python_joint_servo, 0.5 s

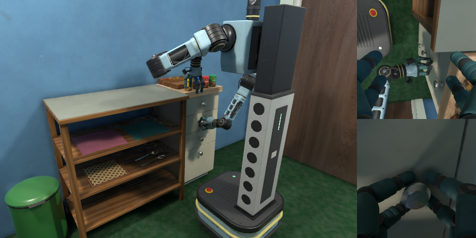R joints 24 2 -113 34 -51 -69 -32, 445 -93 552, 96 0 -26, -26 0 -96, 10, tips 19 -8 127, 19 17 131, -19 17 131, -19 -8 127. L joints 52 44 -69 135 59 -99 -98, 335 99 851, 13 -6 -99, 99 0 13, 83, tips 18 50 131, 19 -50 131, -19 -50 131, -19 50 131. Torso joints 647. Base. Camera -636 999 1147, 73 -59 -35, -63 -78 1
right.servo_j([0.422, 0.033, -1.970, 0.596, -0.884, -1.197, -0.551])
right.gripper.move(0.010)
right.move_thumb(0.019, -0.008, 0.127)
right.move_index(0.019, 0.017, 0.131)
right.move_middle(-0.019, 0.017, 0.131)
right.move_ring(-0.019, -0.008, 0.127)
left.servo_j([0.903, 0.762, -1.206, 2.360, 1.023, -1.728, -1.716])
left.gripper.move(0.083)
left.move_thumb(0.018, 0.050, 0.131)
left.move_index(0.019, -0.050, 0.131)
left.move_middle(-0.019, -0.050, 0.131)
left.move_ring(-0.019, 0.050, 0.131)
torso.move(0.647)
base.move(0.000, 0.000, 0.000)

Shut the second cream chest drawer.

right.servo_j([0.421, 0.027, -1.970, 0.585, -0.889, -1.204, -0.545])
right.gripper.move(0.062)
right.move_thumb(0.018, -0.050, 0.131)
right.move_index(0.019, 0.029, 0.131)
right.move_middle(-0.019, 0.029, 0.131)
right.move_ring(-0.019, -0.046, 0.130)
left.servo_j([0.903, 0.762, -1.206, 2.357, 1.022, -1.726, -1.718])
left.gripper.move(0.084)
left.move_index(0.019, -0.051, 0.131)
left.move_middle(-0.019, -0.051, 0.131)
left.move_ring(-0.019, 0.049, 0.132)
